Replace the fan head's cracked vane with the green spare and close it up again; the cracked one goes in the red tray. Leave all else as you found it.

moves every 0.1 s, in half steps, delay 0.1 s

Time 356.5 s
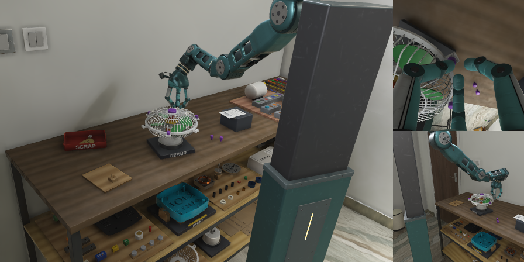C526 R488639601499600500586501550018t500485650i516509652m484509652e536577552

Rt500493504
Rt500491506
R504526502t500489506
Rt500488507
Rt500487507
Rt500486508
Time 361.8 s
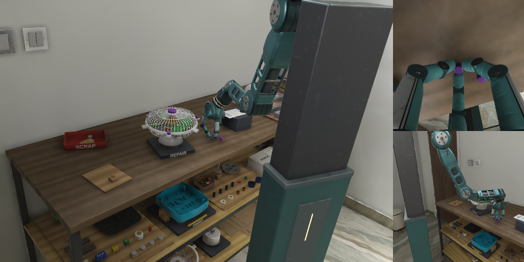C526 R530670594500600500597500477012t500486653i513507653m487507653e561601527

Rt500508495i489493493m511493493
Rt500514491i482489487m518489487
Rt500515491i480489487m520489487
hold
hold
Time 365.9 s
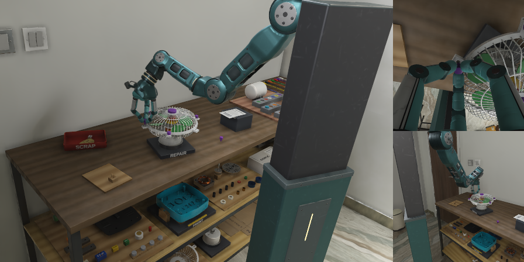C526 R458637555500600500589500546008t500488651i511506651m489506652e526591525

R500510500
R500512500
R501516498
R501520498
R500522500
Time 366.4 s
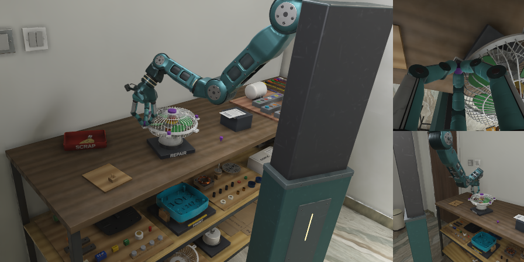C526 R458640555499600500589501546008t500488651i510506651m489506652e527591525

R502524501i476487483m525486481
R503528499
hold
R503524499m524486483
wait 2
R503514499t500510495i487493493m513493493
R503506499t500499500i499500500m501500500
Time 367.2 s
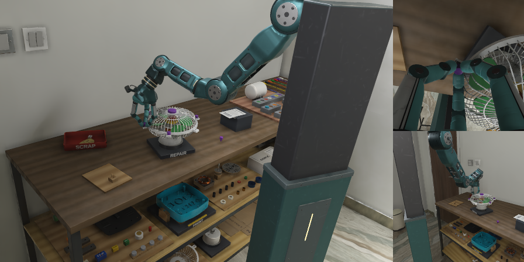C526 R458641555498600501589501546008t500488651i510506651m489506651e527591525

R503500499i501500500m499500500
R503494499t500499500i501501500m499501500
R502486501t500499500i501501500m499501500
R499478502t500498499i502501499m498501499
R490476506t500498499
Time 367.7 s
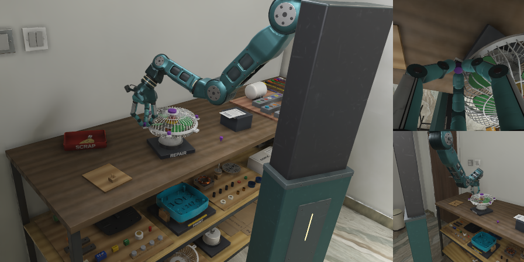C526 R458640555500600500589500546013t500485652i513507652m487508652e527591525

R483484512t500497500i502501500m499501500
R481496511t500497501i502501501m498501501
R485506508i502501501
R494514504i502501501m498501501
R500520500
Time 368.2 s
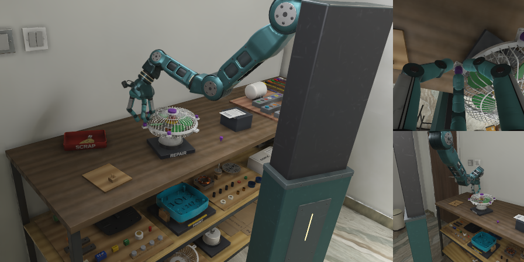C526 R454637557500600500589500546019t500482652i515509652m485509651e523588527

R504524497
R506528496
R505528498m495503504
Rm492505506
Rm490506508
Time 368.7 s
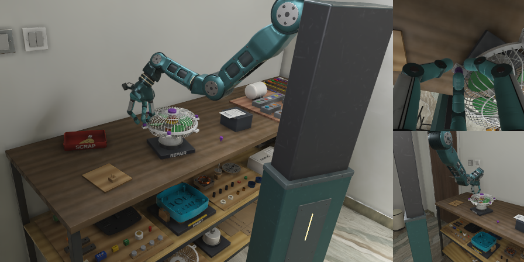C526 R455639557499600500589501546016t500481652i516509652m490506647e524588527

Rm488507509
R500524500m486508509
Rm485509510
R500524500m483510510
R497516501m482510510
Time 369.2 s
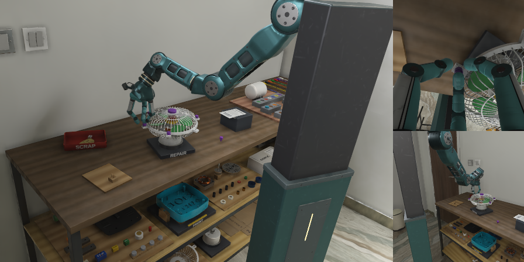C526 R455639557499600501589501546016t500481652i516509652m489506648e524588527

R497508501m481511510
R496498503m482510509
R500492500m483510507
R504494497
hold
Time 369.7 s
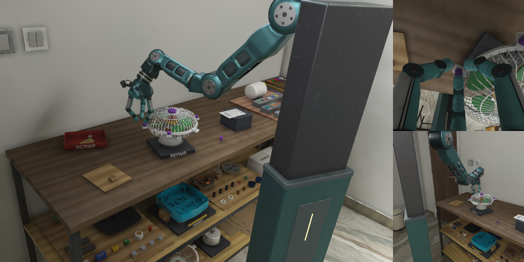C526 R453637558500600500589500547027t500481652i516509652m475514657e523587528

R503500499500500500500m506496497
Rm512493494
Rm512493494
hold
Rm503498499
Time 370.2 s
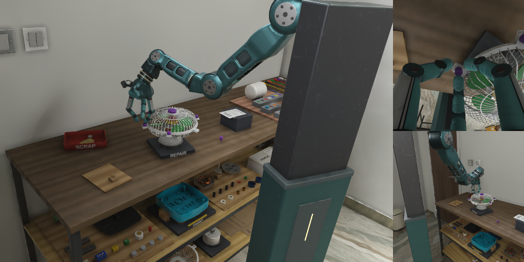C526 R454637558500600500589500546023t500481652i516509652m481511653e523587528

R502494501
R502486501
R511474505500504500500
R527464514500508500500
R548460524500514500500
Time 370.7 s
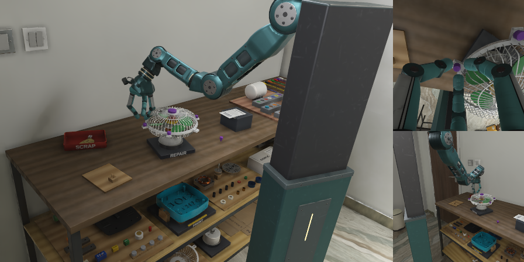C526 R455633558500600500589500545021t500481652i516509652m483510653e523587528

R569462537500520500500
R585466545500526500500
R593474547498528499500
R596484544499528497500
R597492543501528498500
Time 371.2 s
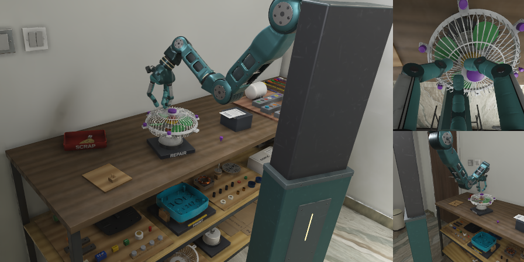C526 R476624569499600500597501525021t500481652i516509652m483510653e533592530

R598502541501528498500
R599512539498528499500
R600522537500528500500
R599530535501528498500
R594538532501528498500
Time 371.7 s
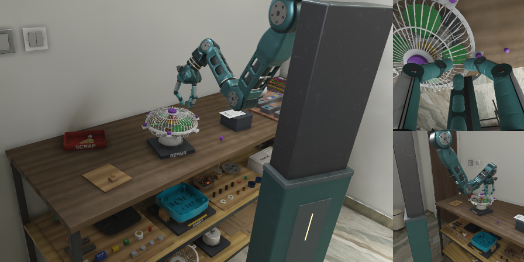C526 R502627580499600500600501499021t500481652i516509652m483510653e548598529

R588548529501526498500
R582560524501524498500
R576572518501522498500
R572578517500520500500
R569582515500520500500
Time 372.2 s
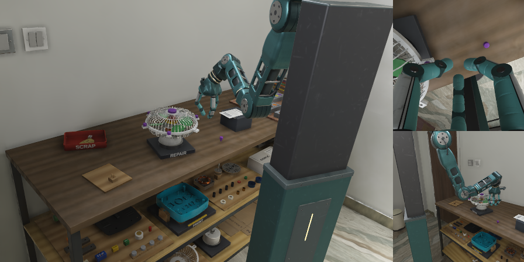C526 R524642588500600500597500476021t500481652i516509652m483510653e559602523

R564580515501520498500
R561574513501518498500
R548558511501514498500
R532538507500510500500
R516520504
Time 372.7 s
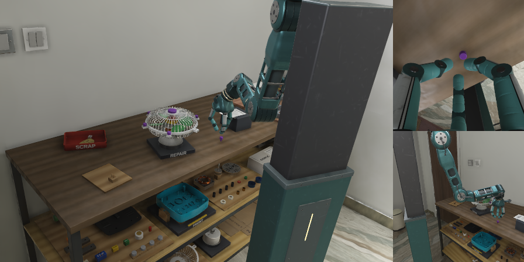C526 R540661591500600499592500461021t500481652i516509652m483510653e564604519

R506508501
R503504499
hold
R500500500
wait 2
R499512502
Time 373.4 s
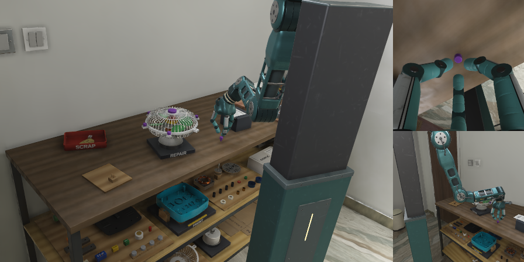C526 R541663592500600500592500460021t500481652i516509652m483510653e565604519

R498524504
R498528504
R498524504
R499516502
R500510500
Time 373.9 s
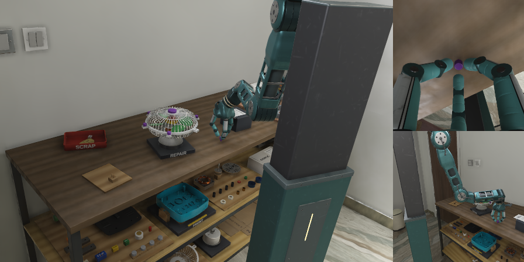C526 R541668592500600499592500460021t500481652i516509652m483510653e565604520

R500506500
R500504500
hold
hold
hold
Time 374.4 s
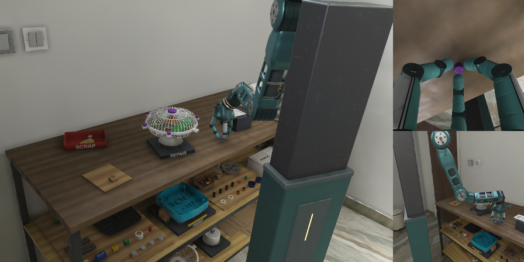C526 R541670592500600500592500460021t500481652i516509652m483510653e565604521

Rt500504500i497498500m505497500
hold
Rt500504500i496498500m505497500
Rt500505500i496498500m505497499
Ri496498500m505497499
Rt500502499i497498498m504498498
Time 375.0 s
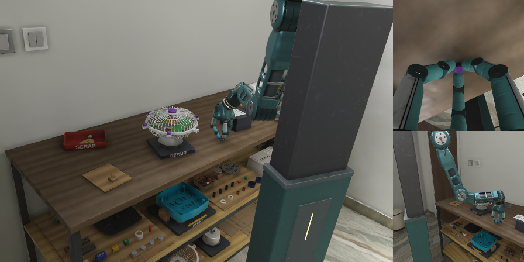C526 R541670592500600500592500460011t500486653i513507653m488507653e565604521

Rt500508495i489494493m512493493
Rt500514492i482490488m519489488
Rt500515491i481489487m520489486
hold
Rt500514492m519489487
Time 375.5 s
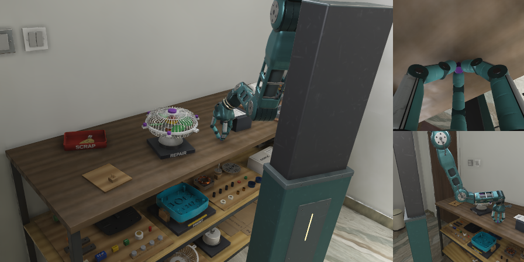C526 R541670592500600500592500460008t500487651i512507651m490506652e565604521

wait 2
R498494499
R497486496
R491468487500494500500
R481452475500486500500
R468434461500476500500
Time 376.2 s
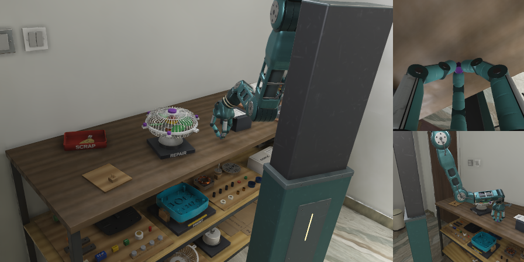C526 R540666591500600500592500462008t500487651i512507651m490506652e565604519

R459424452500472500500
R454418445500468500500
R453418442500466500500
R450422439498464499500
R448430435498462499500
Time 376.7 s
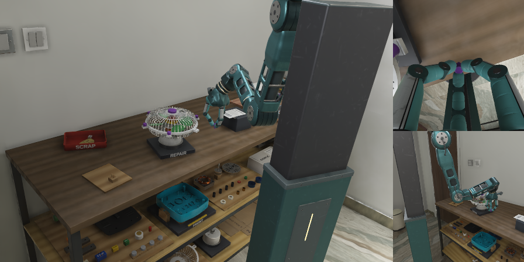C526 R530646578500600501599500487008t500487651i512507651m490506652e563605514

R441438430497458501500
R437450425497456501500
R441470432497458501500
R448488440497462501500
R465502458499474502500
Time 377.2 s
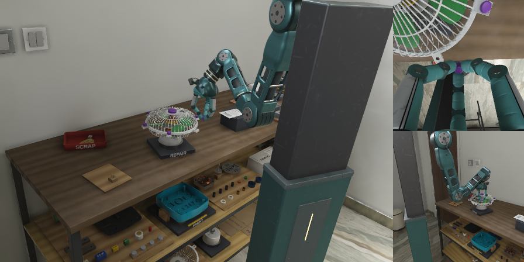C526 R515632560500600501597500524008t500487651i512507651m490506652e559605512

R480508477500486500500
R492506489
R496504495497498501500
R498502499
hold
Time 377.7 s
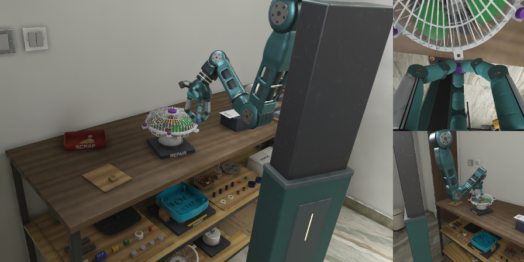C526 R510633553500600500593500537008t500487651i512507651m490506652e558606510

hold
hold
R499508502t500518490i477486484m523487483
R498516504i476486483m524486482
R498520504t500519489
R499518502
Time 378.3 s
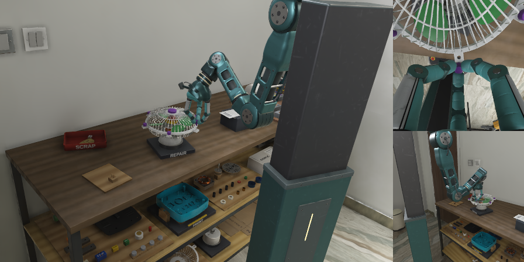C526 R510634553500600500593500537008t500488651i511507651m490506652e558606510

R500514500502500501500
R501512498
R501512498
R500512500
R499512502
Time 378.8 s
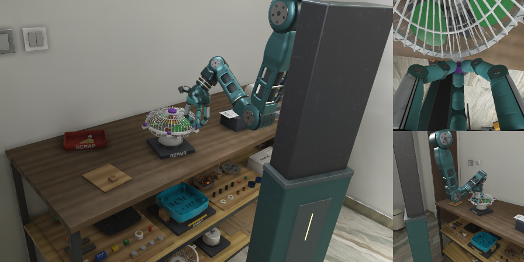C526 R510638553500600500593500537008t500488651i511507651m490506652e559606509

R500514500
R500518500
R500522500
R502524501
R502526501
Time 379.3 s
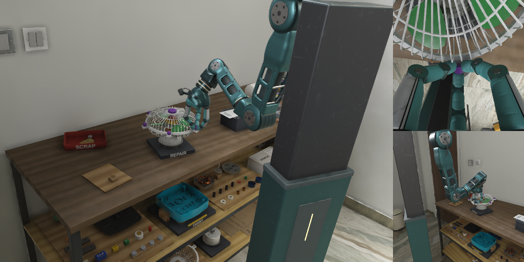C526 R509641554499600501593501537008t500488651i511507651m490506651e560606508

hold
hold
R500514500497500496500t500514492i481489488m519489487
R500506500t500505498i493496497m507496497
R502500501t500499500i501500500m499500500
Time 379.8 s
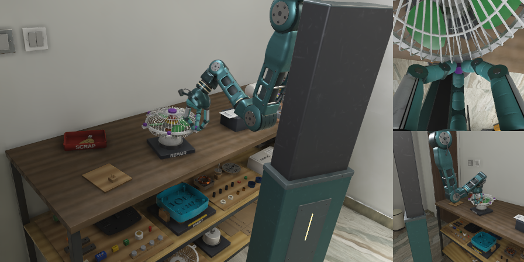C526 R510641553499600501593501537008t500488651i511507651m490506651e560606508

R502494501t500499500
R502486501t500499500i501501500m499501500
R502478501t500498499i501501499m499501499
R512478504i502501499m498501499
R519486507t500498500i502501500m496502500
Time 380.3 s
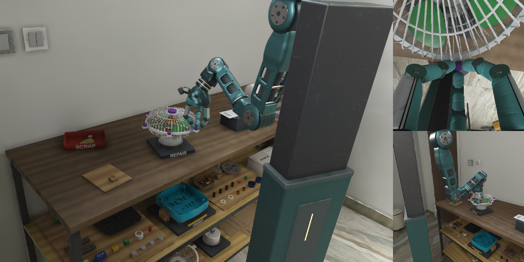C526 R510638554500600500593500537013t500485651i513508651m488507652e559606509

R518496509t500498501i502501501
R512504506t500498501m497502501
R505514503t500498501i501501501
R503522499
R499524497t500498501
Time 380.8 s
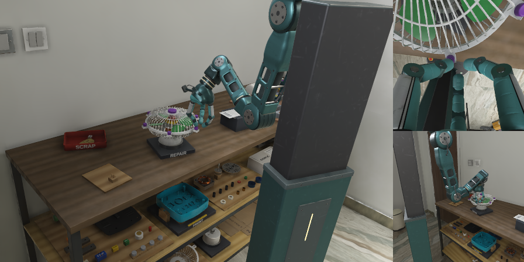C526 R513638555500600500593500537019t500483652i516509652m484509652e560606509

R498530499
R500528500t500495503
R503526499t500492504
R504526500t500490506
Rt500489507
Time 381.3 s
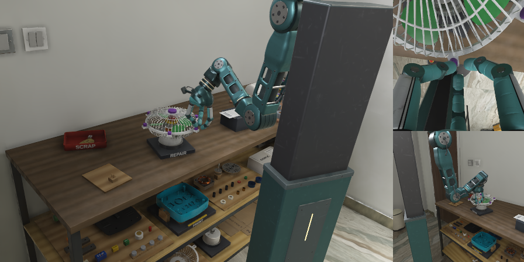C526 R512639555498600501593502537017t500487648i516509652m484509652e560606509

Rt500487507
Rt500485508
R504524500t500484508
R506516501t500483508
R508508502t500482508
R508498502t500483507
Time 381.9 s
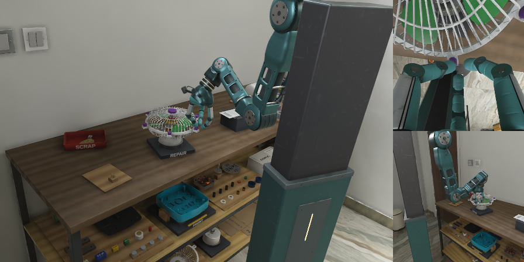C526 R513639555498600500593502537018t500485650i516509652m484509652e560606509

R504492500t500484506
R498494499
R498496499t500503499
Rt500511496
Rt500512495
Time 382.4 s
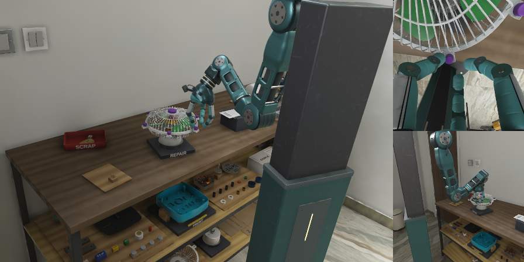C526 R514637555500600500593500537029t500468657i516509652m484509652e560606509

R500498500t500507497
R499486502
R499472502
R500460500
R501458498
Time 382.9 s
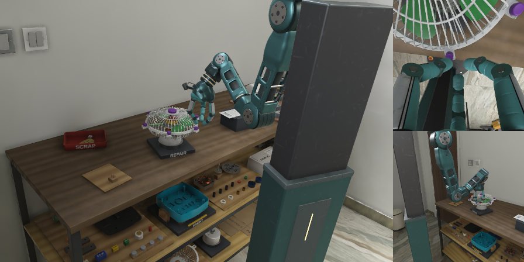C526 R514634556500600500593500537021t500480653i516509652m484509652e559606511

R500474500
hold
R500500500
hold
Rt500497500i503502500m497502500
Rt500492500i508505500m492505500
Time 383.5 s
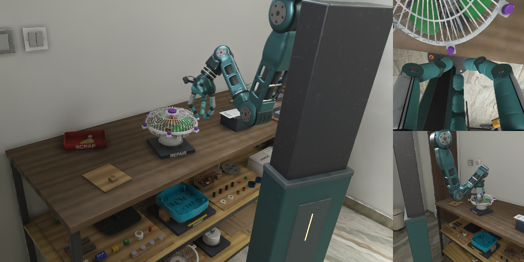C526 R514628555500600500593500537021t500480653i516509652m484509652e558605513

Rt500487500i512507500m488507500
Rt500488500i512507500m488507500
Rt500492500
hold
hold
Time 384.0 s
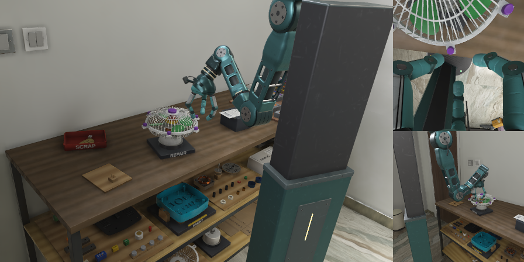C526 R514628555500600500593500537054t500465653i530518652m469518652e558605513

hold
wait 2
R502484496508500506500t500494500i505503500m495503500
R504466493518500514500t500488500i510506500m490506500
R507450490528500519500t500486500i512507500m488507500
R508444488532500521500
